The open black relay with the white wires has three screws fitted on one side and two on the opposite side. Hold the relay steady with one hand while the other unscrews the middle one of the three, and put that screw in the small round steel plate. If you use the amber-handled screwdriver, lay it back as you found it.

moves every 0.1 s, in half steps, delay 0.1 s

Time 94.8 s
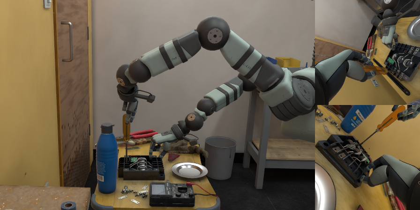C516 R504639557469595495406469486007t513525604i513551606m506538553r491536546e595569599 L480595537481598507484504401016t512476604i520449605m505444605r491464547e541518494

L505506505
L503506503
L502508501
L502508499500496500500
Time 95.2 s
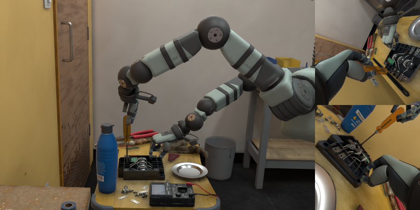C516 R504639557469595495406469486007t513525604i513551606m506538553r491536546e595569599 L480596538481598506487504401016t512476604i520449605m505444605r491464547e541518494

L504506501500486500500
L504504501498470501500
L503504503498450501500e528468517
L503504503498434501500
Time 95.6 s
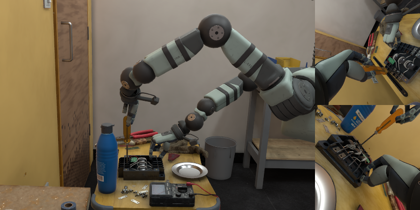C516 R504639557469595495406469486007t513525604i513551606m506538553r491536546e595569599 L481597538481598505497504400016t512475604i520449605m505444605r491464547e542516496

L504504505498420501500
L501504504498410501500
L501504504500406500500
L501504504500406500500
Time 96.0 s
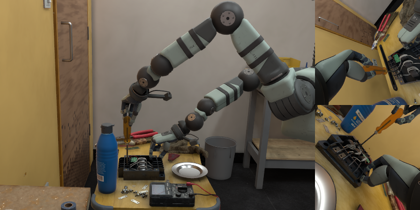C516 R504639557469595495406469486007t513525604i513551606m506538553r491536546e595569599 L480597539481598494549504413016t512475604i520449605m505444605r491464547e552507504

L499504504498404501500
Rt504520493 L497504505498404501500
L497504505498404501500
L497504503500404500500
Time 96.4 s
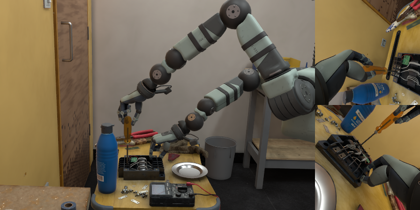C516 R504639558469595495406469486007t513525604i513551606m506538553r491536546e595569599 L480597540489598484592504462016t512475604i520449605m505444605r491464547e560505521

L496504501500404500500
L496502501500404500500
L496502501498404501500
L496502499498404501500
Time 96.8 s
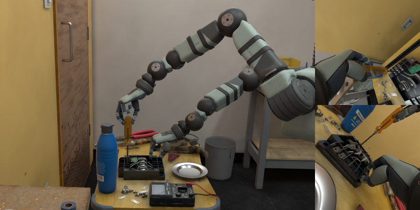C516 R504639558469595495406469486007t513525604i513551606m506538553r491536546e595569599 L479597540502598481596503528016t512476604i520449605m505444605r491464547e560514535

L495502497498404501500
L497502497500404500500
L498504499500408500500
L499504498501416502500
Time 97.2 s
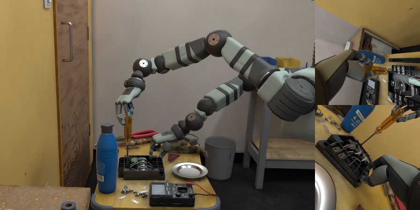C516 R504639558469595495406469486007t513525604i513551606m506538553r491536546e595569599 L478597540514598486557503582016t512475604i520449605m505444605r491464547e552532545

L502504499500434500500
L504502499500454500500
L505496496498474499500
L506490498
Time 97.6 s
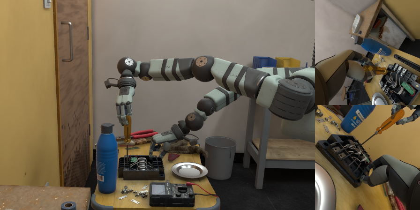C516 R504639558469595495406469486007t513525604i513551606m506538553r491536546e595569599 L477597540518598495513503599016t512475604i520449605m505444605r491464547e543551544

L504484501500498500500
L504480501502502501500
L504482501500518500500
L504486501500538500500
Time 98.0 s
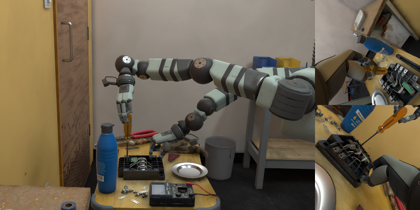C516 R504639558469595495406469486007t513525604i513551606m506538553r491536546e595569599 L478595540519598495509503600016t512475604i520449605m505444605r491464547e543551543

L507492502500564500500
L509496502500586500500
L511496501498600501500e553364468
L509496502500608500500e550372449
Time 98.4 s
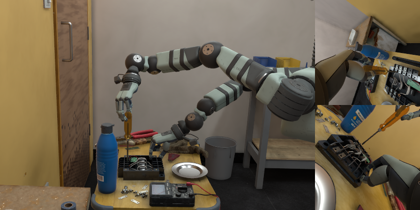C516 R504639558469595495406469486007t513525604i513551606m506538553r491536546e595569599 L478593540516598488549503587016t512475604i520449605m505444605r491464547e551535546

L511500503502614499500e544392436
L511500503502616501500
L511500501502618501500
L512500497500620500500
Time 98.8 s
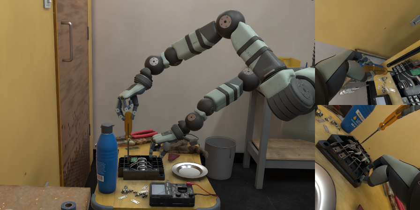C516 R504639558469595495406469486007t513525604i513551606m506538553r491536546e595569599 L479593540502598480597503526016t512475604i520449605m505444605r491464547e561511533

L510500493500618500500
L506500492502616499500
L504500491502618499500
L502500491502620499500
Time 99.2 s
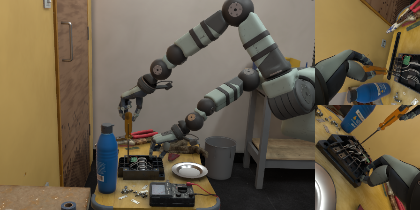C516 R504639557469595495406469486007t513525604i513551606m506538553r491536546e595569599 L481593540487598486583503444016t512475604i520449605m505444605r491464547e559503511

L499498490501614502500
L497500490501606502500
L497502490500586500500t502483495m499514494
L498506492500568500500
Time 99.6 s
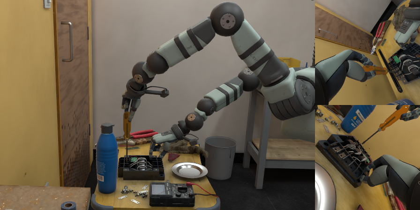C516 R504639557469595495406469486007t513525604i513551606m506538553r491536546e595569599 L480593539480598501517504402016t512475604i520449605m505444605r491464547e548510494

L501506496500540500500
L501506498
L502502501500502500500
hold
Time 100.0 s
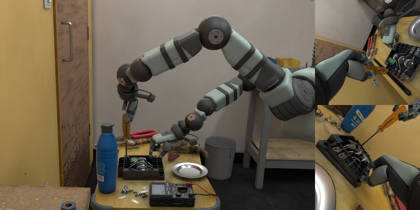C516 R504639557469595495406469486007t513525604i513551606m506538553r491536546e595569599 L480594538481598507485504401016t513476604i520449605m504445605r491464547e541518491

hold
L503502497500510500500
Rt502520493 L504504493500518500500t499483494m501513494
L504506493500514500500
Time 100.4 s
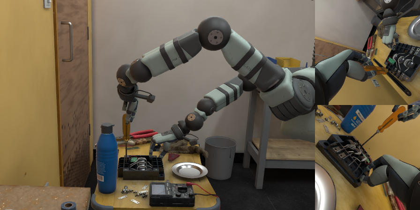C516 R504639557469595495406469486007t514525604i513551606m506538553r491536546e595569599 L480595538481598508482504402016t513476604i520449605m504445605r491464547e540519491

L504506499
L502506501
L502506501498498501500
L504506501500486500500
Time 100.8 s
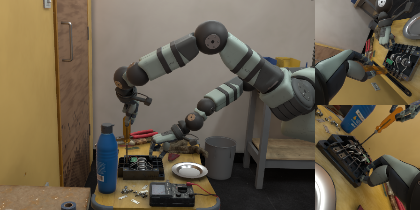C516 R504639557469595495406469486007t513525604i513551606m506538553r491536546e595569599 L480597537482598509476504403016t513476604i520449605m505445605r491464547e539521490

L505504503500470500500
L505504505500450500500
L506504507498434499500
L508504506498418499500
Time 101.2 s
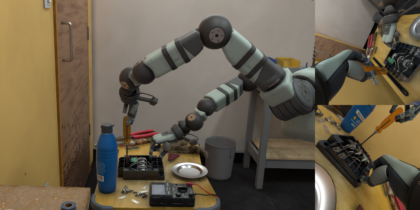C516 R504639557469595495406469486007t513525604i513551606m506538553r491536546e595569599 L480597538480598505495504400016t512476604i520450605m505445605r491464547e542516492

L506504507498410501500
L504504505498406501500
L502504508498406501500
L500504508498406501500
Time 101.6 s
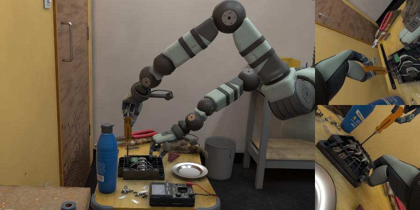C516 R504639557469595495406469486007t513525604i513551606m506538553r491536546e595569599 L481597539482598493553504415016t512476604i520450605m505445605r491464547e552506502

L498504509498404501500
L498504507500404500500
L497504505501404502500
L495502505499404502500
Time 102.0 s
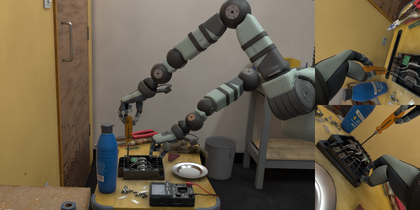C516 R504639558469595495406469486007t513525604i513551606m506538553r491536546e595569599 L481597541491598483594503467016t512476604i520450605m505445605r491464547e560505520

L493502506498404501500
L493502504500406500500
L492502500500404500500
L494502500498404501500
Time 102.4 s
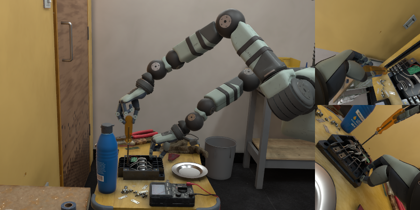C516 R504639558469595495406469486007t513525604i513551606m506538553r491536546e595569599 L479597541503598481594503533016t512476604i520450605m505445605r491464547e559515535

L493502498498404501500
L493502498500408500500t502482494
L496502499501416502500
L501502502499434502500
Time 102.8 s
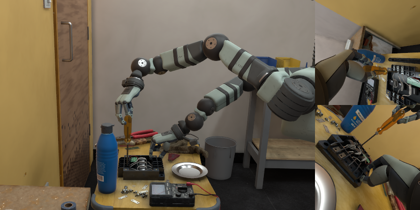C516 R504639558469595495406469486007t513525604i513551606m506538553r491536546e595569599 L477597541515598487553503585016t512476604i520450605m506445605r491464547e551536546

L502502499498452501500
L504496499499474498500
L504490499500490500500
L504484499
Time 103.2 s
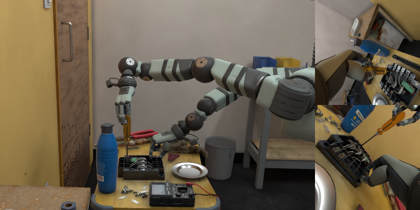C516 R504639557469595495406469486007t513525604i513551606m506538553r491536546e595569599 L477597541519598493521503598016t512476604i520450605m506445605r491464547e544551545

L504480499500502500500
L506482500500518500500
L507486502500538500500
L509492502500560500500
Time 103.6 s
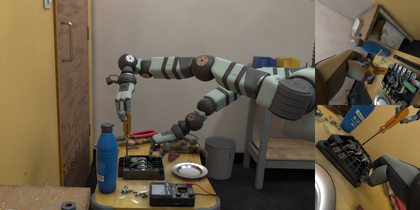C516 R504639557469595495406469486007t513525604i513551606m506538553r491536546e595569599 L477594541519598492524503597016t513476604i520450605m506445605r491464547e545549546

L510496499500574500500
L512496499498588501500
L513496501500600500500
L516498504500608500500
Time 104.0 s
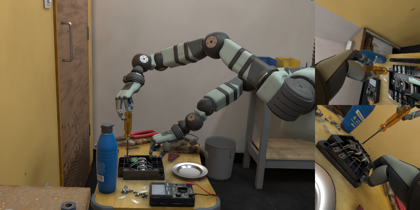C516 R504639558469595495406469486007t513525604i513551606m506538553r491536546e595569599 L478593541513598484568503573016t513476604i520450605m506445605r491464547e553527542

L515500502502614499500
L514502498502616499500
L512500492502618499500
L512500490500620500500
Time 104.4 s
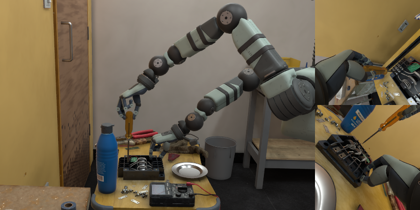C516 R504639558469595495406469486007t513525604i513551606m506538553r491536546e595569599 L480593541498598480600503502016t513476604i520450605m505445605r491464547e559507524

L509500489502620499500
L505500488502620499500
L498500486500620500500
L494500485500616500500
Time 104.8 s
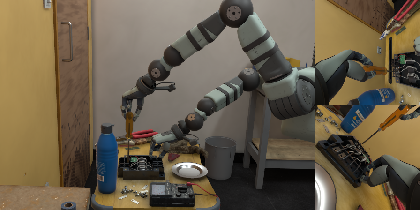C516 R504639557469595495406469486007t513525604i513551606m506538553r491536546e595569599 L482593540484598489567503426016t513476604i520450605m506445605r491464547e555504499

L494502487500610500500
L495502489500594500500
L495504491500576500500
L498504492499552498500
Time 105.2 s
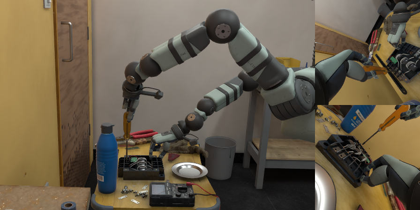C516 R504639557469595495406469486007t513525604i513551606m506538553r491536546e595569599 L480593538480598504496503400016t513476604i520450605m506445605r491464547e544515488

L501506496
L502504499500506500500
hold
hold
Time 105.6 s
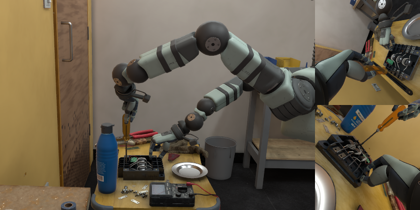C516 R504639557469595495406469486007t513525604i513551606m506538553r491536546e595569599 L480595537482598508473503404016t513476604i520450605m505445605r491464547e539521487

L505502503500482500500
L507504504498468501500
L507504504498474501500
L505504503
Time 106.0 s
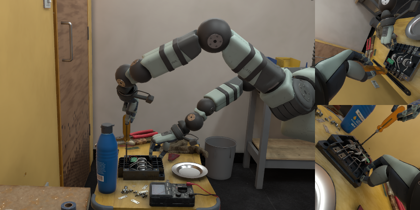C516 R504639557469595495406469486007t513525604i513551606m506538553r491536546e595569599 L480595538481598506484503401016t513476604i520450605m505445605r491464547e541518488

L502508499
L502510499500498500500
L502508499500486500500
L504508501500472500500
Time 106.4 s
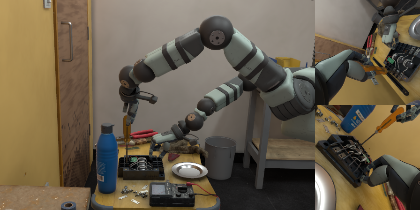C516 R504639558469595495406469486007t513525604i513551606m506538553r491536546e595569599 L480596538480598505489503401016t513476604i520450605m505445605r491464547e542518488

L505508503500452500500
L504508505498434499500t500482494i500503499m499512495
L502508506498418499500
L502508506498410499500
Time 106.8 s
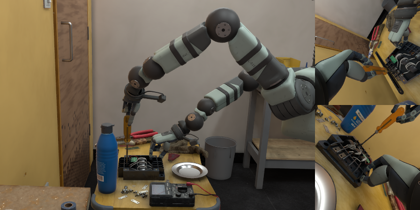C516 R504639558469595495406469486007t513525604i513551606m506538553r491536546e595569599 L481596539480598499520503402016t512476604i520450605m505445605r491464547e547512491

L502506506498404501500
L499506504498404501500e526484576
L497506505500404500500
L495506505500406500500
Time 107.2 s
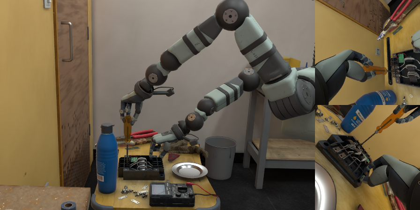C516 R504639558469595495406469486007t513525604i513551606m506538553r491536546e595569599 L481596540485598487576503435016t511476604i520450605m505445605r491464547e554505503

L495506505498406501500
L495506505498404501500
L494506502500404500500
L494506500500404500500
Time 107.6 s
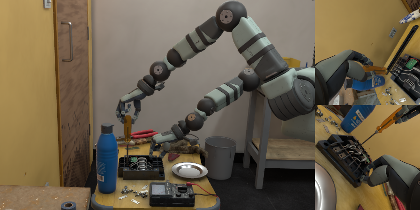C516 R504639558469595495406469486007t513525604i513551606m506538553r491536546e595569599 L479596541496598480600503495016t511476604i520450605m505445605r491464547e557508522

L494504500498404501500
L496504499498404501500
L497506497500408500500
L496506495500410500500
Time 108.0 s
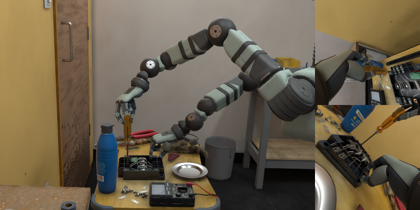C516 R504639558469595495406469486007t513525604i513551606m506538553r491536546e595569599 L478596541510598482581503559016t511476604i520450605m505445605r491464547e553522537

L497506497500416500500
L499506502502420501500e458636514
L503506503500432500500
L505504496498446499500e463556471
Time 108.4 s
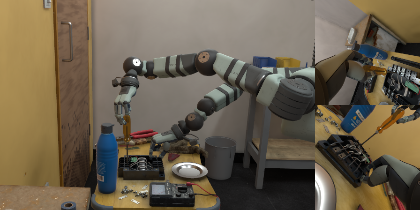C516 R504639558469595495406469486007t513525604i513551606m506538553r491536546e595569599 L476597540517598492533502594016t511475604i520450605m505444605r491464547e545548546

L505500496498468499500t502482494i499503499m500513495
L506494498500486500500e492502486
L504488501
L504482501e501486498
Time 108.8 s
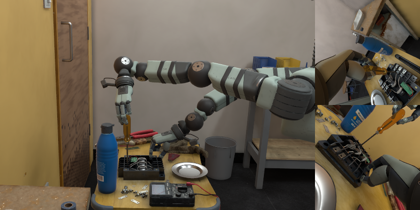C516 R504639558469595495406469486007t513525604i513551606m506538553r491536546e595569599 L477596540519598496508503600016t512475604i520450605m505444605r491464547e541554542

L504482501500512500500e513474509
L506484500500532500500e529460523
L507490502500558500500e547432528
L507494502500580500500e558396515
